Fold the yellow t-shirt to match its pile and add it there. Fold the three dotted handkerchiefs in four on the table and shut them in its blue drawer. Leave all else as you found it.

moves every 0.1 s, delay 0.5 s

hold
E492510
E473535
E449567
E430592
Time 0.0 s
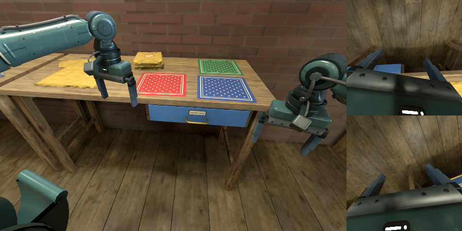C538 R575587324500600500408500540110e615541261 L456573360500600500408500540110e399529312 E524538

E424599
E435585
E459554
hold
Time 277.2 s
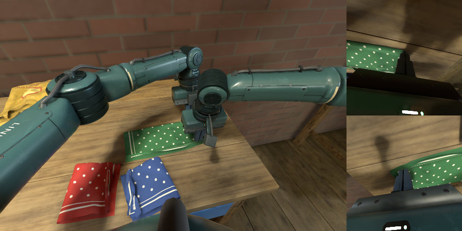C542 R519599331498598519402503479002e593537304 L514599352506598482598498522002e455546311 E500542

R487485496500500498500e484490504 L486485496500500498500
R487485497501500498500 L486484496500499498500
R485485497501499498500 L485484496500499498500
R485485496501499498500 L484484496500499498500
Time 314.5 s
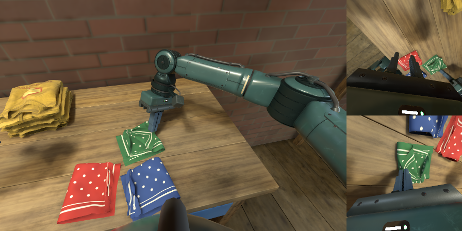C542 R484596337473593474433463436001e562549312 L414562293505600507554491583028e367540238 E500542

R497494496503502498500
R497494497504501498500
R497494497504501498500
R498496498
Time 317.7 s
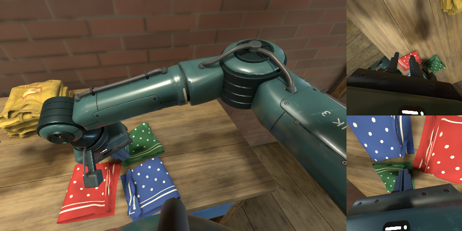C542 R467599312521593531414533461001e528533305 L414562293505600507555491583028e367540238 E500542

R500500500500500500507
hold
hold
R500500500500500500507
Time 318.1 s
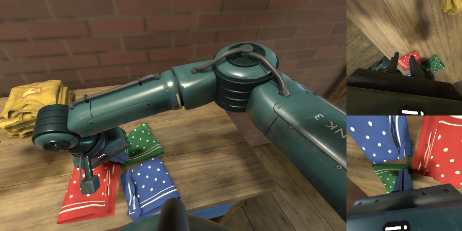C542 R467599312522592532414534462001e527533305 L414562293505600507555491583028e367540238 E500542

hold
hold
hold
hold
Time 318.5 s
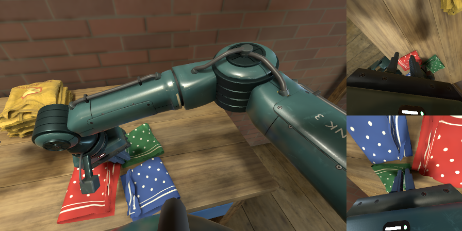C542 R467599312522592532414534462007e527533305 L414562293505600507554491583028e367540238 E500542

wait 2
R498500499
R496500498
R495500497
R494500496
R494499496
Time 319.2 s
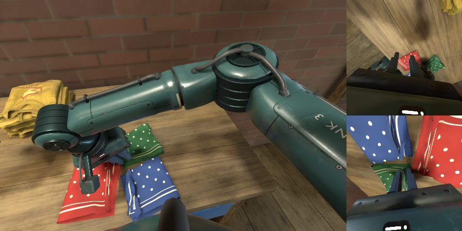C542 R467599312522592532414534462014e527533305 L414562293505600507554491583028e367540238 E500542

R496498498500500500504
R498495499
R499491500500500500507
R499486500
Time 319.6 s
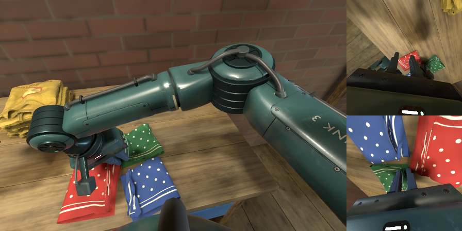C542 R465599311522592532414534462014e525533304 L414562293505600507554491583028e367540238 E500542

R500482500500500500503
R500480500
R501481500500500500504e503488499
R504484500498500502500e510488502
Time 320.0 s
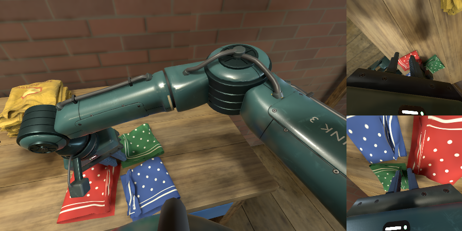C542 R464597310522592532414534462021e524532303 L414562293505600507554491583028e367540238 E500542

R509486500496500505500e519492507
R517487501496500506500
R524487500496500505506
R530488500496499505500
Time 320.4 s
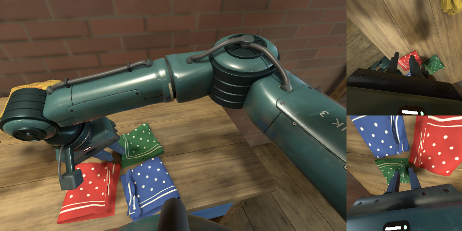C542 R464589310522592532414534462028e525528303 L414562293505600507554491583028e367540238 E500542

R533488500496499505500
R536489500495500505500
R537489500495500505506
R535489500496500505500
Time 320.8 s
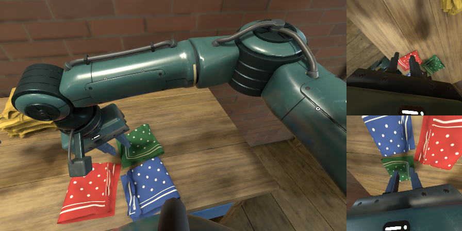C542 R471583310515595526412525460034e537525307 L414562293505600507554491583028e367540238 E500542

R533489499496500505500
R531489499496501505500
R529489499497502505500
R528489498497502504500e536499491
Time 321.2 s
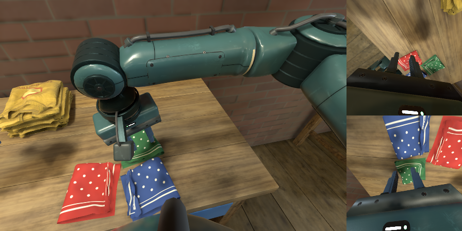C542 R486578310506598520411514457040e558525310 L414562293505600507554491583028e367540238 E500542

R529489498497502504503e536500489
R529488498498502505500e536502487
R529489497498502505500e536503485
R529489497498502504500
